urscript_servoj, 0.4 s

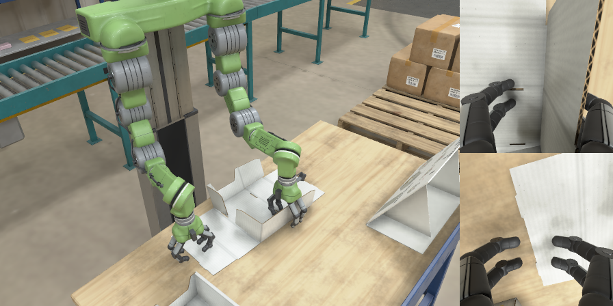R joints 14 -21 41 87 131 138 36, 409 -262 836, 2 7 -100, 20 98 7, 45, tips 18 -30 131, 18 30 131, -18 30 131, -18 -30 131. L joints -17 0 37 68 133 129 -29, 501 69 838, 3 0 -100, 100 1 3, 70, tips 18 43 145, 18 -43 145, -18 -43 145, -18 43 145. Torso joints 741. Base. Camera 1193 -727 1839, -64 52 -57, 66 75 -5
servoj([0.2449, -0.3617, 0.7226, 1.5260, 2.2949, 2.4145, 0.6259]) # right
rq_move(164) # right
set_thumb([0.018, -0.030, 0.131]) # right
set_index([0.018, 0.030, 0.131]) # right
set_middle([-0.018, 0.030, 0.131]) # right
set_ring([-0.018, -0.030, 0.131]) # right
servoj([-0.3014, -0.0041, 0.6415, 1.1911, 2.3189, 2.2581, -0.5048]) # left
rq_move(113) # left
set_thumb([0.018, 0.043, 0.145]) # left
set_index([0.018, -0.043, 0.145]) # left
set_middle([-0.018, -0.043, 0.145]) # left
set_ring([-0.018, 0.043, 0.145]) # left
set_torso([0.741])
set_base([0.000, 0.000, 0.0000])

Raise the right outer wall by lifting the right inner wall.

servoj([0.2370, -0.3487, 0.6810, 1.5279, 2.3287, 2.3655, 0.6645]) # right
rq_move(163) # right
set_thumb([0.018, -0.031, 0.131]) # right
set_middle([-0.018, 0.030, 0.130]) # right
set_ring([-0.018, -0.030, 0.130]) # right
servoj([-0.3057, -0.0241, 0.6106, 1.2210, 2.3523, 2.1926, -0.4608]) # left
rq_move(110) # left
set_index([0.018, -0.045, 0.146]) # left
set_middle([-0.018, -0.049, 0.146]) # left
set_torso([0.740])
set_base([0.000, 0.000, -0.0001])
